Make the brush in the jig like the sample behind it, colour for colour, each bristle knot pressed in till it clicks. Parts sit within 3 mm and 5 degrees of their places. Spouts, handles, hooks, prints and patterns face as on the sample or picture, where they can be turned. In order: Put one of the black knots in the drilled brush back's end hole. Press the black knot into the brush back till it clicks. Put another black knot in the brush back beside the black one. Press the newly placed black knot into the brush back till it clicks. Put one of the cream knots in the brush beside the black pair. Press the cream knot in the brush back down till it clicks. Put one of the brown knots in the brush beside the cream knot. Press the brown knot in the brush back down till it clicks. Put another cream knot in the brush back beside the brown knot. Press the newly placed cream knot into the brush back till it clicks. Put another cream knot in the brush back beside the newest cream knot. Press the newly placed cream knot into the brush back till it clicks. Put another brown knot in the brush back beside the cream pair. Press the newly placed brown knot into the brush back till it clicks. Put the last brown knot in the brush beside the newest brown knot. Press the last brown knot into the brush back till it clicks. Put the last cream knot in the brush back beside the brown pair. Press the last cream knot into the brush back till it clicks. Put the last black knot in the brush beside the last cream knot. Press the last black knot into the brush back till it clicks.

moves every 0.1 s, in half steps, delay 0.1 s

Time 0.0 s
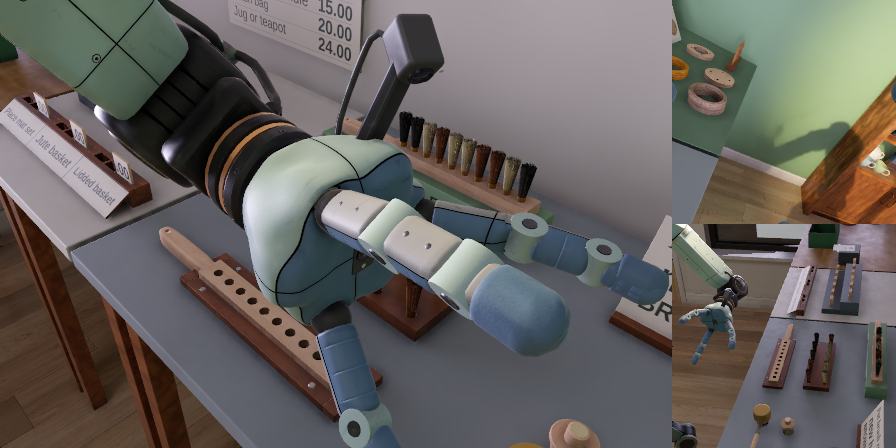C536 R521543288568508427426503432142t500418647i571541647m429541647e444476285

hold
B505502500
B516508500
B530515500
B541520500
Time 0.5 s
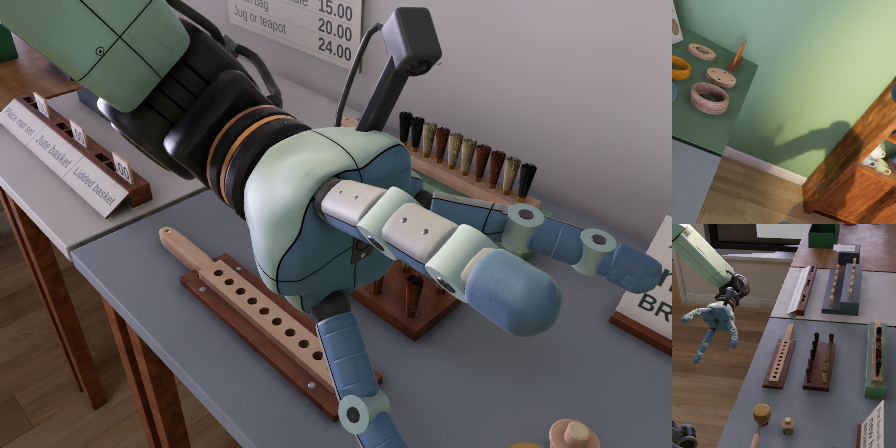C536 R521543292568509427427503432142t500418647i571541647m429541647e444476288

B546522500
B544521500
B534517500
B519510500
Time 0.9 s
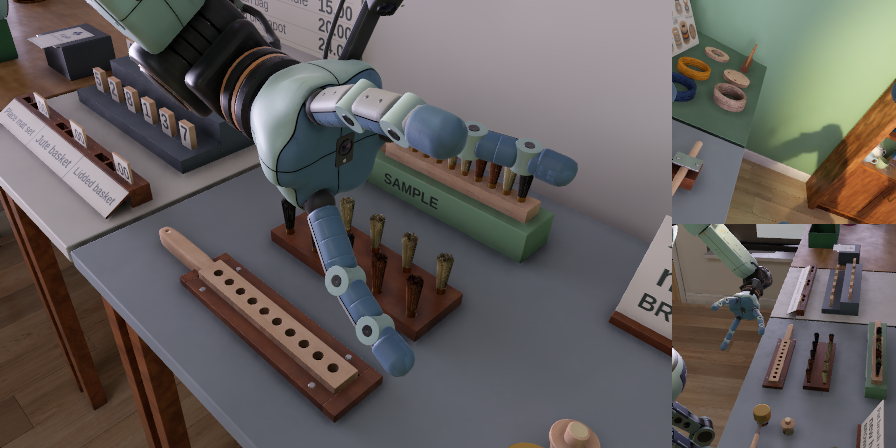C536 R519544315568508427426502432142t500418647i571541647m429541647e442476309

hold
hold
hold
hold
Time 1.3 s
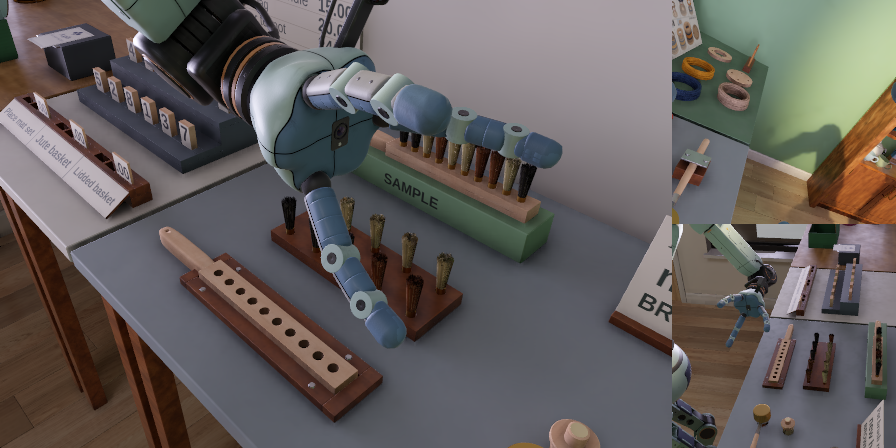C536 R519543317568508427426503432142t500418647i571541647m429541647e442476314

hold
hold
hold
R498502504504502500500t500504500i496498500m504498500
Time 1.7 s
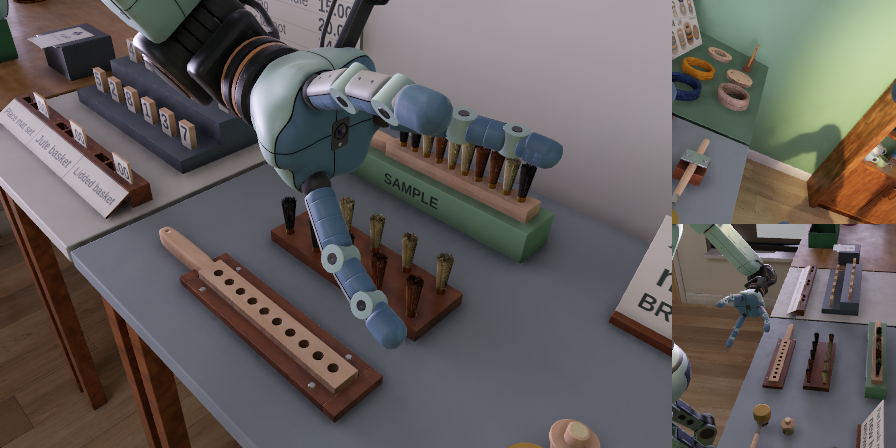C536 R519543317568508427426503432142t500418647i571541647m429541647e442476314

R495504511511506500500t500512500i490494500m510494500
R494506521521510502500i490494500m510494500
R491508529528514501500t500510499i491495499m509495499
R490508530530516501500t500506500i491495500m509495500
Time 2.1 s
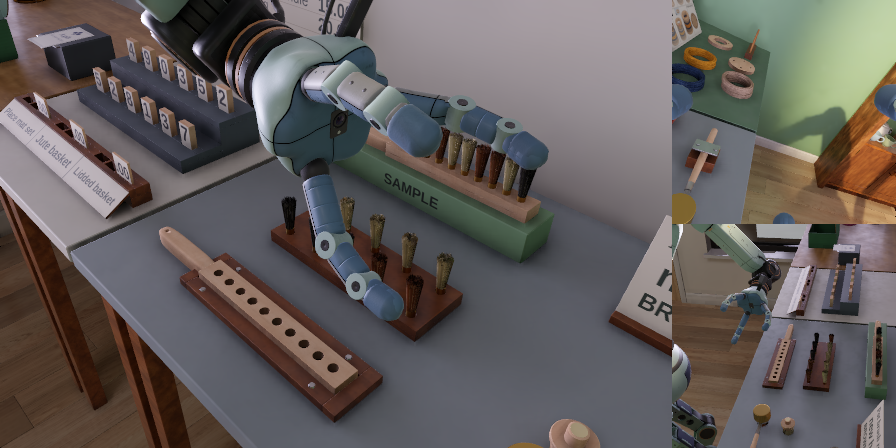C536 R517545320563517425423510437124t500430647i561535647m439535647e441476314

R489510532532516502500t500505500i490495500m510495500
R488512534534516501500t500505500i490494500m510494500
R487514536534516501500t500507500i490494500m510494500
R487514536532516502500t500508500i490494500m510494500
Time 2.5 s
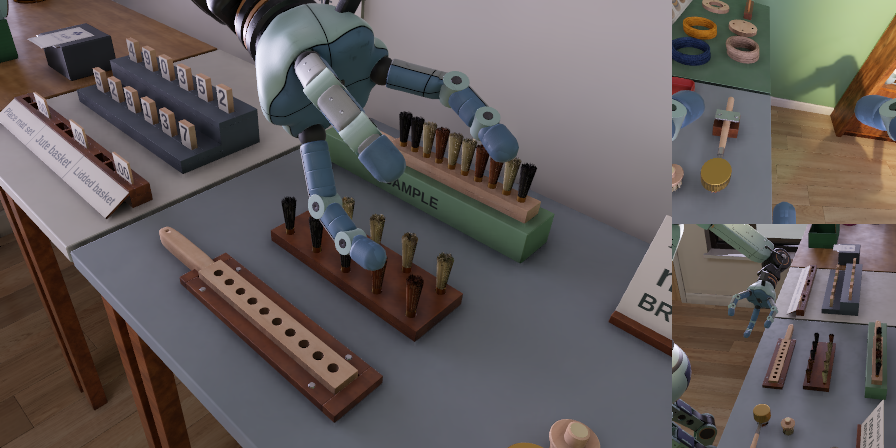C536 R514548327554536424416523451102t500437647i549529647m451529647e441476315

R489514539533516503500t500508500i490494500m510494500
R489516539532518500500t500508500i490494500m510494500
R487518538530520499500t500509500i490494500m510494500
R487520542532520502500t500509500i489494500m511494500
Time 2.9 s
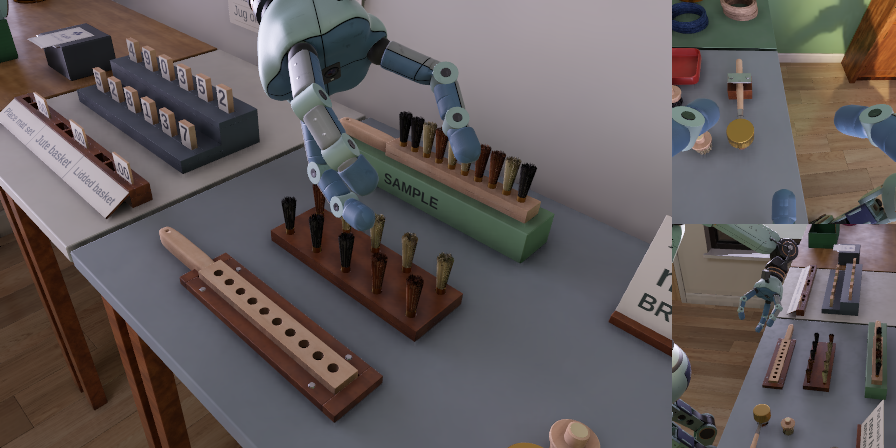C536 R511552336544555429410532469077t500447647i537522647m463522647e442477316

R489520543530520501500t500511500i489494500m511494500
R486524546530520501500t500512500i489494500m511494500
R484528550530520501500t500512500i495497500m505497500
R484530554530522501500t500512500i495497500m505497500
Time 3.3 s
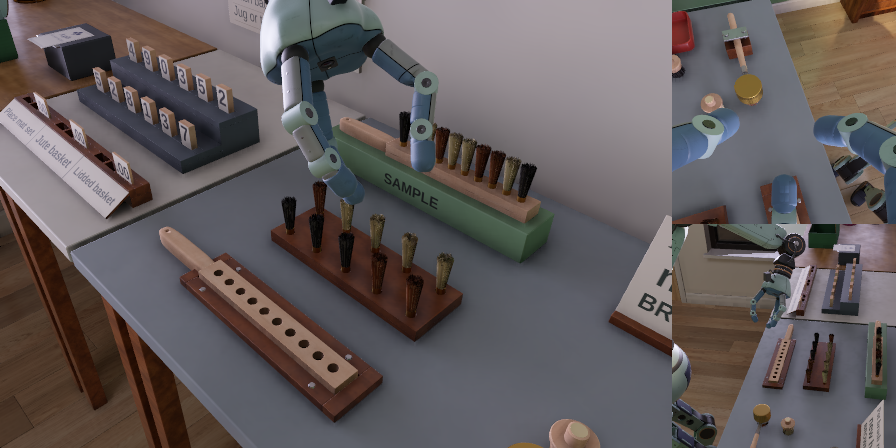C536 R508557346533570437407535491049t500461647i525515647m475515647e444478319

R487534557530522501500t500512500
R487536559530520501500t500509497i486492494m514492494
R487538559532520502500t500504500i499499500m501499500
R486540561532524502500
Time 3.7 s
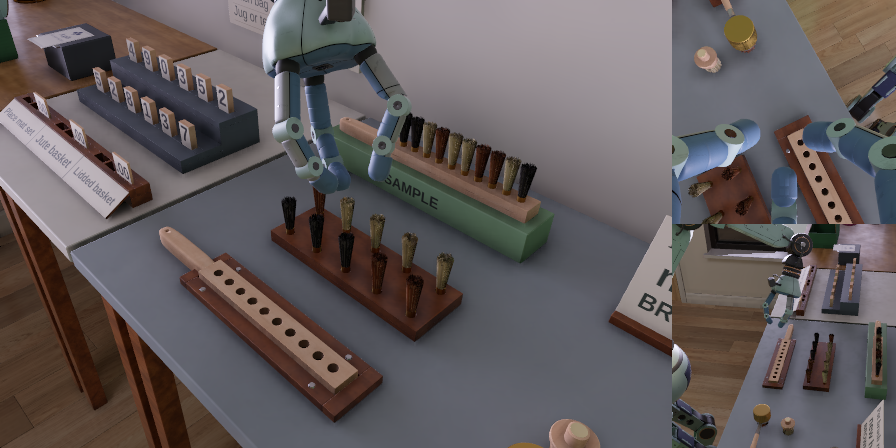C536 R504565359523583450407534514027t500475645i517510645m483510645e446481322

R487542564529524503500t500500501
R487544564526524504500
R487546564526524504500
R489546565528526505500
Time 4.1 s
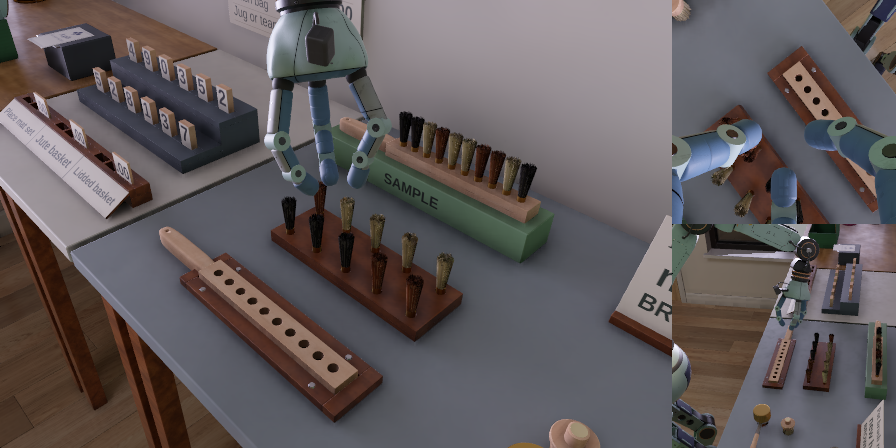C536 R501575374513593465411526537033t500475646i521512647m479512647e449485327

R489546565528526505500
R489546565528524505500
R488548566526524504500
R487548564526524504500
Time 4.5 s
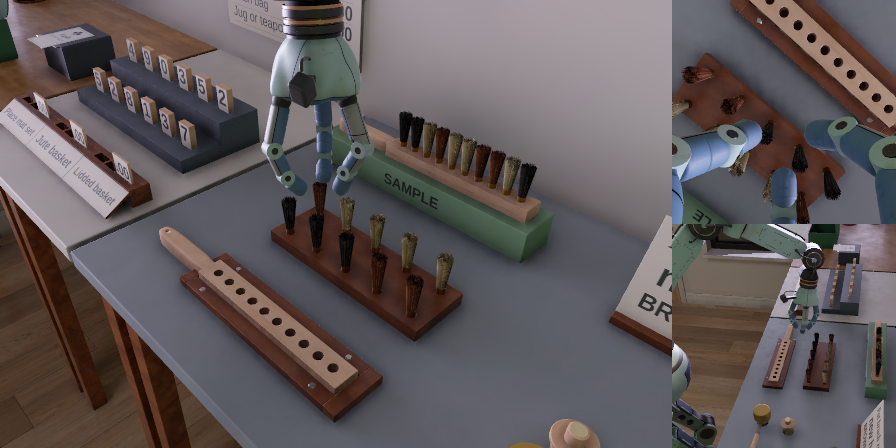C536 R498585389505598483419514557033t500475646i521512647m479512647e452489332

R488546562526522504500
R491534548520518504500
R494522530513512501500
R497510514
